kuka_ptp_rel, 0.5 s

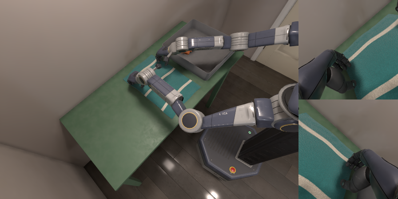R joints -7 60 -47 41 12 -61 47, 695 -3 864, 4 -1 -100, 100 -7 4, 38, tips 15 20 125, 21 73 125, 4 74 125, -12 74 122, -28 75 109. L joints 25 66 -70 42 58 -46 3, 723 215 864, 4 -1 -100, -98 21 -4, 39, tips 15 -20 125, 21 -74 125, 4 -73 125, -13 -74 121, -28 -76 109. Torso joints 592. Base. Camera 279 608 1707, 34 -35 -87, -81 -58 -8

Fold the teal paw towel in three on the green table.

R: PTP_REL {A1 -1.39, A2 -0.91, A3 0.21, A4 -4.14, A5 -0.46, A6 3.80, A7 0.59}
R: GRIP(36.8)
R: SET_thumb({thumb_x -0.1, thumb_y 2.6, thumb_z 0.0})
R: SET_index({index_x 0.0, index_y -1.6, index_z -0.4})
R: SET_middle({middle_x 0.0, middle_y -1.9, middle_z -0.1})
R: SET_ring({ring_x 0.0, ring_y -2.1, ring_z 0.0})
R: SET_little({little_x -0.1, little_y -1.9, little_z 0.0})
L: PTP_REL {A1 -1.74, A2 -1.82, A3 0.55, A4 -4.16, A5 0.16, A6 3.20, A7 -2.67}
L: GRIP(36.7)
L: SET_thumb({thumb_x -0.1, thumb_y -3.0, thumb_z 0.0})
L: SET_index({index_x 0.0, index_y 2.3, index_z 0.4})
L: SET_middle({middle_x 0.0, middle_y 2.0, middle_z 0.5})
L: SET_ring({ring_x 0.0, ring_y 2.0, ring_z 0.0})
L: SET_little({little_x 0.0, little_y 2.1, little_z 0.0})
